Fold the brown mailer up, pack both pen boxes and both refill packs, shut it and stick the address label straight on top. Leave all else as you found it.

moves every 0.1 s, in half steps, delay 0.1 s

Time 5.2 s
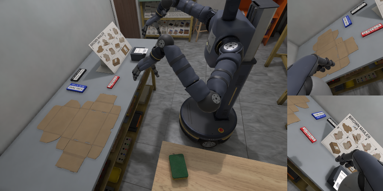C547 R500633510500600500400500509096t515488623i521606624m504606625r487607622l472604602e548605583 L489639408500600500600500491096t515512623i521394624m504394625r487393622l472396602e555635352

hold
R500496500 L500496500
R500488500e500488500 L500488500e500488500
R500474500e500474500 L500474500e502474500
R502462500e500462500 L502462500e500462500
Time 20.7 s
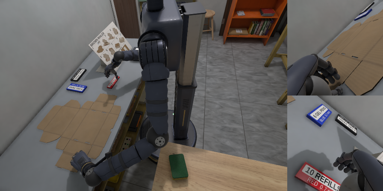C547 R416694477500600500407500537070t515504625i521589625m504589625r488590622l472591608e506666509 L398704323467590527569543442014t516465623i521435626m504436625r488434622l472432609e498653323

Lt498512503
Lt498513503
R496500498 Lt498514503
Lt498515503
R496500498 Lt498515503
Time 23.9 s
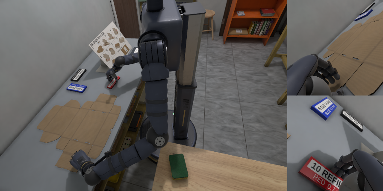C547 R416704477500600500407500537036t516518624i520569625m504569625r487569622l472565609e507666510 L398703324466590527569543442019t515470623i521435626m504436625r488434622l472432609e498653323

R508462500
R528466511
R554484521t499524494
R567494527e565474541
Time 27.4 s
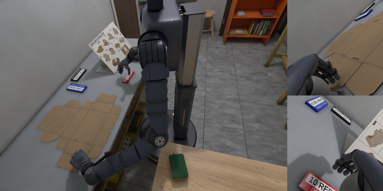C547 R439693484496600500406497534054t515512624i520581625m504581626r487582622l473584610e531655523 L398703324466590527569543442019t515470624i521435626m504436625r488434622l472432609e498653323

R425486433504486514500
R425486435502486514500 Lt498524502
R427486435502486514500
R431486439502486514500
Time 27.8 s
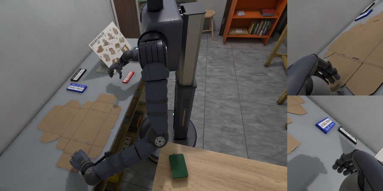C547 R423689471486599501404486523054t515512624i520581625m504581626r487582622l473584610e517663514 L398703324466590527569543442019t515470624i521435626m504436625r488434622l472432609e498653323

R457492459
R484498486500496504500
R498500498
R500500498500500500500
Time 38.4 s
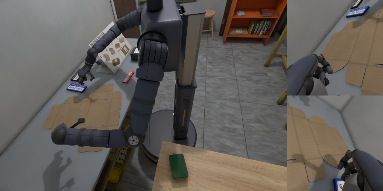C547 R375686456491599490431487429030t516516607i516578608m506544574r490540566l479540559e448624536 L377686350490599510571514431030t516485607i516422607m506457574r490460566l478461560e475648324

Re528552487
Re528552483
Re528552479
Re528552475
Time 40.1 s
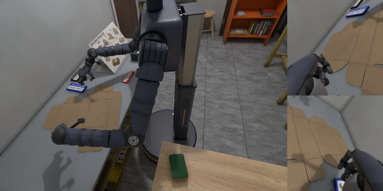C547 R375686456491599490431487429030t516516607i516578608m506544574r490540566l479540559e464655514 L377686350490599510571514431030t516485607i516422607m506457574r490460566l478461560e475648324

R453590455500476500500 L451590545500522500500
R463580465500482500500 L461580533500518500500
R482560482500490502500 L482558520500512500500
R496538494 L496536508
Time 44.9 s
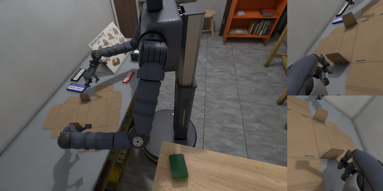C547 R385692457492599488444486419030t516515607i516578608m506544574r490540566l479540559e467653521 L387692349491599512559515420030t516484607i516422607m506457574r490460566l478461560e479648322

R547552565 L551552435
R529534539 L531534461
R510512514 L510512486
L500502500
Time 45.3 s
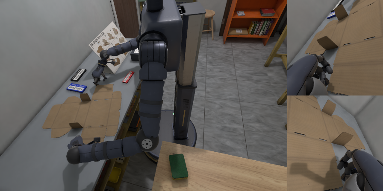C547 R393700469492599488444486418030t516515607i516578608m506544574r490540566l479540559e479652531 L395701338491599512558514420030t516484607i516422607m506457574r490460566l478461560e488648319

hold
hold
hold
R502498498
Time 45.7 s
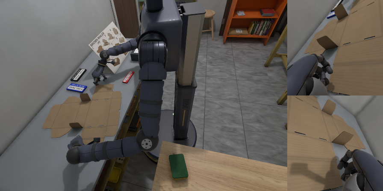C547 R393700469492599489444486418030t516515607i516578608m506544574r490540566l479540559e479652531 L395701338492599511558514420030t516484607i516422607m506457574r490460566l478461560e488648319

R502498498 L502498500
R502500500
L502500500
hold
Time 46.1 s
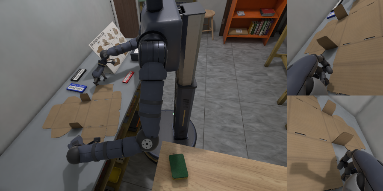C547 R394700468492599489444486418030t516515607i516578608m506544574r490540566l479540560e479652531 L396701338492599511558514420030t516484607i516422607m506457574r490460566l478461560e488648319

hold
R500520500 L500518502
R502538500 L500536502
R502536500 L498538500
R500526500 L498526500
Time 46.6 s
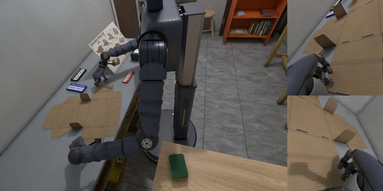C547 R394704469492599489444486418030t516515607i516578608m506544574r490540566l479540559e480653530 L396705338492599512558514420030t516484607i516422607m506457574r490460566l478461560e488649320

R500514494 L500514506
R500504488 L500504510
R500500486 L502502514
R500498486 L502500514
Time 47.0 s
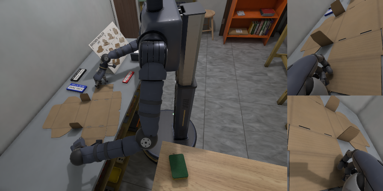C547 R394708467492599489444486418030t516516607i516578608m506544574r490540566l479540559e479654528 L395708339492599511558514420030t516484607i516422607m506457574r490460566l478461560e487650322

R500492490 L500494510
R500482490 L500484510
R500472490t502502499 L500474510
R500466486 L502468512t503498498
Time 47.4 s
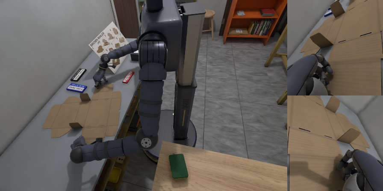C547 R394706466492599489444486418032t514514608i516578608m506544574r490540566l479540560e479654528 L395706341492599511558514420032t514486608i516422607m506457574r490460566l478461560e488650321

R500462478 L502462520
R501458470t504503499 L499460530t504497498e506502500
R503458460t505504498 L499460540
R503462452 L499464548t505497498
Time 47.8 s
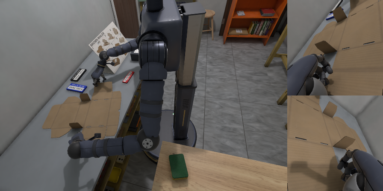C547 R394697463491599489444486418032t513514608i516578608m506544574r490540566l479540559e477653528 L396697344491599510558513420031t513486607i516422607m506457574r490460566l478461560e489649320

R501472446 L499474552
R501486450t505502499 L497486550
R501496468 L497498534t504500499
R500502490t503499500 L500502510t503501500
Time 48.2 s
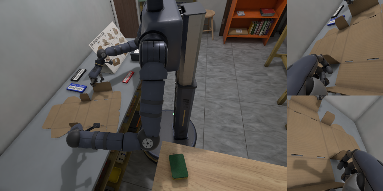C547 R394690453492599489444486418027t517519606i516578608m506544574r490540566l479540559e474655524 L395690353492599511558513420027t517482606i516422607m506457574r490460566l478461560e488649320

R504496520 L504498482t502502500
R511488540t502497501 L513488462t501503500
R541480533t498498501 L541478469t498502500
R574480509t497498501 L574480493t497502500
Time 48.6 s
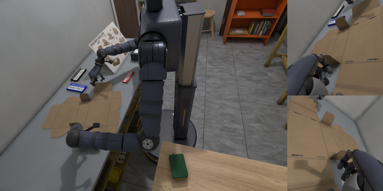C547 R395689458492599489444486418029t519517607i516578608m506544574r490540566l479540560e478653530 L397689349492599511558514420029t519483606i516422607m506457574r490460566l478461560e493647317

R588492484e560508515 L588492520t497501500
R587506466e556516497 L585506538
R577524455t499500500e552520487 L575524545
R563538457e546518481 L563538545
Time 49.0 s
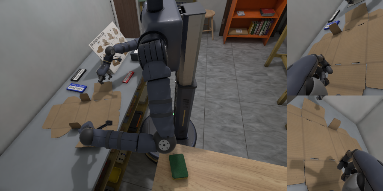C547 R414688454491599489444486418030t516516607i516578608m506544574r490540566l479540559e491655531 L416688354491599511558514420029t516484607i516422607m506457574r490460566l478461560e511646316

R543554469e536516479 L541556533
R522564480e526514480 L520564520
R508546492e512508488 L506544510
R500516498 L500516504
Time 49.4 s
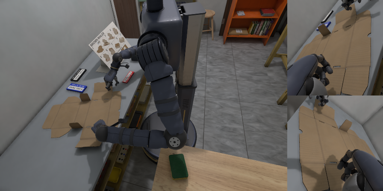C547 R422700448492599489444486418030t516516607i516578608m506544574r490540566l479540560e497658527 L423700360492599512558514420029t516484607i516422607m506457574r490460566l478461560e516649321

hold
hold
hold
R500500500
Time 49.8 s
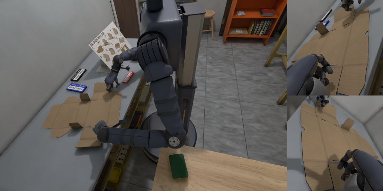C547 R422700448492599489444486418030t516516607i516578608m506544574r490540566l479540559e497658527 L423701360492599511558514420029t516484607i516422607m506457574r490460566l478461560e516649321

L500500498
L498500498
L500500498
hold
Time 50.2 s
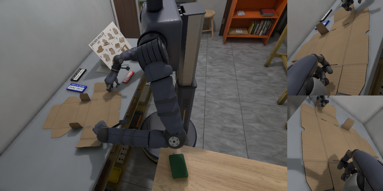C547 R422700448492599489444486418030t516516607i516578608m506544574r490540566l479540560e497658527 L423701360492599511558514420029t516484607i516422607m506457574r490460566l478461560e516649321

hold
hold
R496520502500498498500 L498520502
R492538504 L496538502
R494538502500498500500 L496536502
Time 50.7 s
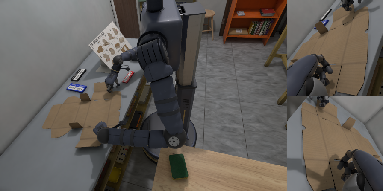C547 R421704448493599489445487418030t516516607i516578608m506544574r490540566l479540560e496658527 L423705360492599511558514420029t516484607i516422607m506457574r490460566l478461560e515650322

R498528500 L498526502
R500514494 L500514508
R500504488 L502504512
R500502484 L500502516
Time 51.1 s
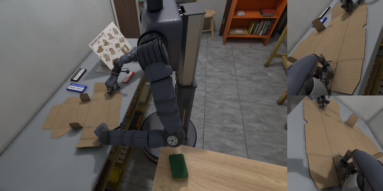C547 R421708447493599489445486417030t515516607i516578608m506544574r490540566l479540560e496659525 L423708361492599511558514420029t515484607i516422607m506457574r490460566l478461560e515651324

R500500484 L500500514t501501500
R500492490t501500500 L500492510
R500484492 L500484510502500500500
R500474492496500502500 L500474510504500502500
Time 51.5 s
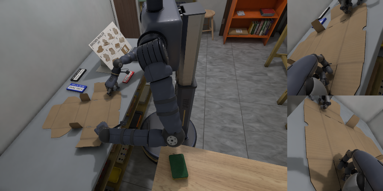C547 R421707445493599489445487417032t514514608i516578608m506544574r490540566l479540560e495660524 L422707363492599511558514420031t514486608i516422607m506457574r490460566l478461560e515652324

R502468488t503502499 L502470512t503498499e508500502
R502464482496502502500t504503498 L502466516
R500462476496502502500 L502464524504498502500t504498499
R501460468494500502500t505503498 L501462532t505497499
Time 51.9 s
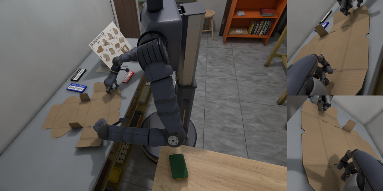C547 R421699443491599487445485418032t513514607i516578608m506544574r490540566l479540560e495660524 L422699365490599512558516420032t513486607i516422607m506457574r490460566l478461560e516651323

R501462460494500502500t505503498 L501464538506500502500
R501472452t505503498 L499472546
R501480446496502502500t505502499 L499482552506498500500t505498499
R501492444494502502500 L499492556506498500500
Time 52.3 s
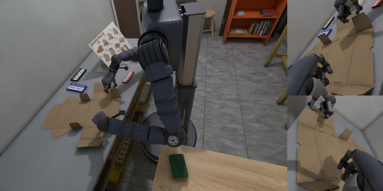C547 R421691434490598485446481418027t517519606i516578608m506544574r490540566l479540560e492662518 L422691373489598515558519420028t516482606i516422607m506457574r490460566l478461560e514652324

R501502448494504500500t503498500 L499504554506496500500t503501500
R501520456494510494500 L497520546508490496500
R499536462490516490500t500496501 L495536538510484490500t501504501
R495544468488520488500t499495501 L495546532514480486500t500506501e509528550
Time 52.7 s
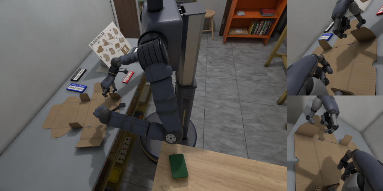C547 R421693426492598481441480421028t519518606i516578608m506544574r490540566l479540560e492665511 L422693382490598518562520424027t519482606i516422607m506457574r490460566l478461560e514655328

R495538472488522488500t498496501 L493538528514478488500t499503501
R496538482486522488500e531510461 L498538520514478488500
R498536490486522488500t498498500e531506471 L498536512514480488500t498502500
R496530494488518490500e516502488 L496530506512482490500t498501500
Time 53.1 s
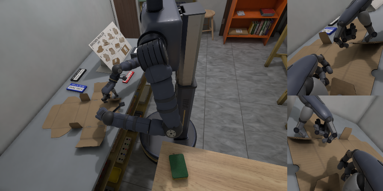C547 R420702420498596471426479436032t517514607i516578608m506544574r490540566l479540560e499668501 L421702388497596529577521439031t518485607i516422607m506457574r490460566l478461560e516661340

R496524496490514494500e504498504 L496524502508486494500
R498514500494508496500t499500499e500498508 L498514502504492496500t498500500
R500498504500502500500e498500508 L500498498500498500500
R502462514508490504500 L502464486494510506500
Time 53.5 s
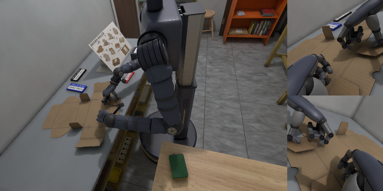C547 R420705419499595467421479442031t516515607i516578608m506544574r490540566l479540560e499668502 L421705389498595532581521445031t516486607i516422607m506457574r490460566l478461560e517662342

R502426524516480510500t499500499 L502430474486520510500t499499499
R498412526520472512500 L505414468480526512500t500499499
R490416520522466510500 L509420468480532512500t501499500e477470440
R464440491522456506500t501500500 L516446474482542514500
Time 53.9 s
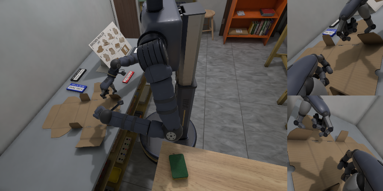C547 R420690424497598478433482428030t515515607i516578608m506544574r490540566l479540559e492666508 L421690383495597522570519431030t515484607i516422607m506457574r490460566l478461560e515658333

R441468463520444504500 L522476478482552518500
R427484449520440502500 L524494478484556518500
R429488449520444500500 L524502480486556516500
R457492467512464500500 L526504482486556516500
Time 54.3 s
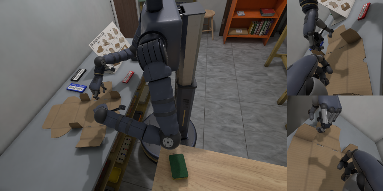C547 R405683416500600495473496404030t516515607i516578608m506544574r490540566l479540560e458655502 L427686377488599511531514406030t516484607i516422607m506457574r490460566l478461560e510648319

R486494488 L526502484486552516500e487476472
L518500492492532510500
L506500500496512504500
R500502502
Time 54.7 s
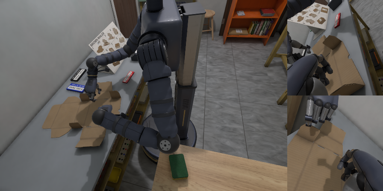C547 R404682415500600497478497402031t516515607i516578608m506544574r490540566l479540560e455654500 L430686375482598508505509401030t516484607i516422607m506457574r490460566l478461560e508645315

hold
hold
L502498500
Rt500500501i500501502m500500501
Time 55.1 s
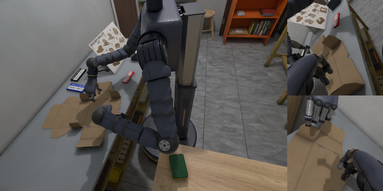C547 R404683415500600497478497403031t516515607i516578608m506544574r490540566l479540560e455654500 L430686375482598508505509401030t516484607i516422607m506457574r490460566l478461560e508645315

Rt501496508i500507510m500501512r500500503l500499501
Rt503487515i502517516m499510532r499501524l502497513
Rt498478514i503523512m498539546r496526550l499509538
Rt498479508i504516506m498559537r496552551l493541546
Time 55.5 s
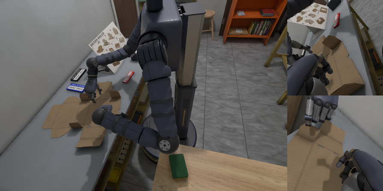C547 R404683415500600497478497403048t518507619i517592622m505548598r490539582l480536568e455654500 L430686375482598508505509401030t516484607i516422607m506457574r490460566l478461560e508645315

Rt499486502i504506502m499551517r498563528l491562529
Rt500494500i502501501m500524503l495553505
Ri501502500m500509499l499525495
Rr501506499l500510495
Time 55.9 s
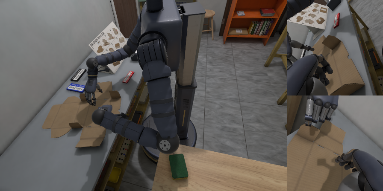C547 R404683415500600497478497403096t516489623i521604625m504604626r487604622l472600605e455654500 L430686375482598508505509401030t516484607i516422607m506457574r490460566l478461560e508645315

R500514500500496500500l500505497 L500506500t500496499i500505500
R498538498502492502500t499499500 L500516500
R498556496504488502500 L500524500t500495499i500505500
R496562496504488502500 L500526500t501496500i501505500
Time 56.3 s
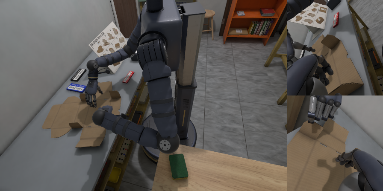C547 R403690414499600498483498401096t515488623i521606624m504606626r488607622l472604602e455654499 L430689375482598508505509401024t516481606i516426607m506457574r490460566l478461560e508645315

R496562496504488502500 L500526500i501505500
R498558496502488502500 L500524500t501498500i501505500
R500550496502492502500 L500524500t500498500i500505500
R500538498502496502500 L500524500t500497500i500505500
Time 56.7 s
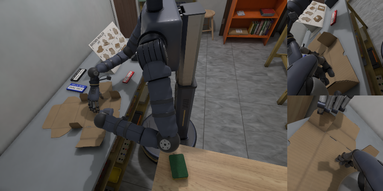C547 R403701414498600500491500400096t515488623i521606624m504606625r488607622l472605602e456655497 L430694375482598508505509401018t517477606i517432607m506457574r490460566l478461560e508646316

R500528500 L500520500t500497500i500505500
R500532500 Lt500496500i500505500
R502534502 Lt501496500i501505500
Lt501496500i501505500
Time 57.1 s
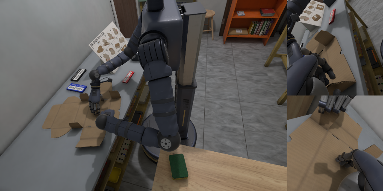C547 R403704413496600497492497400096t515486622i521606624m505604624r488607622l472605602e457655495 L430697375482598507505509401010t517473607i518438608m506457574r490460566l478461560e509647318

R502532504m499503501 Lt500496500i500505500
Rt501503501m499504502 Lt500496500i500505500
Lt500496500i501505500
Rm498505502 Lt500496500i501505500
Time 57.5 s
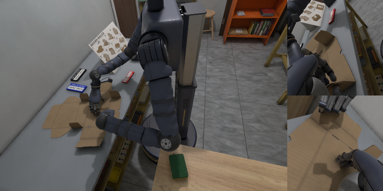C547 R402705412496600497492497400096t515485622i521606624m505603624r488607622l472605602e457655495 L430697375482598507505509401003t517468607i518443608m506457574r490460566l478461560e509647318

Rt501504501m498506502 Lt500496500i501505500
Rm498507501 Lt500500499i500501499
Rt501505501m498507501 Lt500498498i500502498m500500499r500500499l501500499
Rm497508501 Lt501495496i501504496m500500497r500500497l501500497
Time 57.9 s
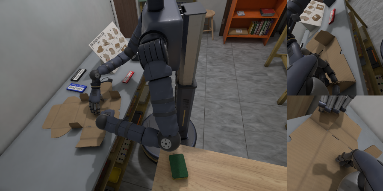C547 R402704413495600496492496400096t515487622i521606624m505604625r488607622l472605602e457656496 L430697375482598507505508401000t517466606i519448607m506457574r490460566l478461560e509647317

Rt501504501 L490498500t501492496i501506496
Rt500500501m497509501 L480492500m500500497r500500497l501500497
Rt500497499m497509501 L472486501t501492496i501506498m500500497r500500497l501499497
Rt500496499 L464484501m500500497
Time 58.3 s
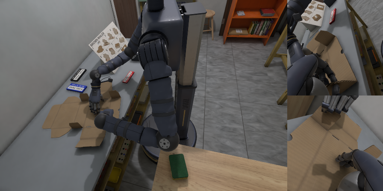C547 R403704413495600496492496400096t515487622i521606624m504604625r488607622l472605602e457656496 L428695375482598507505508400000t518465606i520450605m506456572r490460563l479461556e507648318

Rt501497498m497510500 L458488501t500491496m500500497r500500497l500500498
L454490501i501507496m500500497r500500497l500500498
Rm501502501 L450492501t500491496m500500497l500500498
Rm501500501 L448498503i501508495m500500497r499499498l500499498
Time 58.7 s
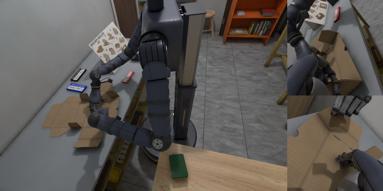C547 R402705412495600497492496400096t514485621i521606624m501613625r488607622l472605602e457656495 L420692376482598508505509401000t518464606i519450607m506456567r491460559l479460553e498649319

R502530506t501499500m502499502 L448506505
Rm502498502 L448514505t500491497m500500497r500499498l500499499
Rm503496502 L448522503
L452530503
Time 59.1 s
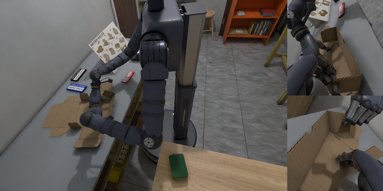C547 R402705412495600497492496400096t515485621i521606624m501614625r488607622l472605602e457656495 L411692377482598508505509401000t517464605i520450607m506456564r490459557l479459552e491651321

Rm504494501 L460534505m500499499r499499499l500499499
Rt501499500m504493502 L470534503
Rm504491502 L482530502
Rm504489502 Lr500498500
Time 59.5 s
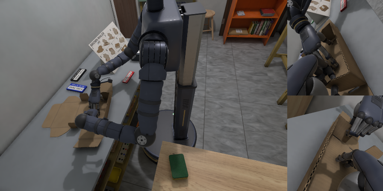C547 R402705412495600497491496400096t515484621i521606624m503613624r488607622l472605602e457656495 L404697378482598508505509401000t516464606i520450607m506455563r490458556l478458551e485653326

Rm503488502 L498512500
Rm503487502
Rt500501500m504486503
Rm504485503
Rt499501500m504484503 L498502500
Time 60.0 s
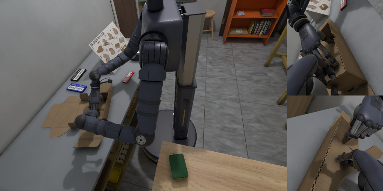C547 R402705412495600497491497400096t516483620i521606624m503612623r488607622l472605602e457656495 L403698378482598508505509401000t515464606i520450607m506455563r490457556l478458551e484653326

Rm504483504
Rm504482504
Rm504482504
Ri500499500m504481504 L498502500t504492497i501509494
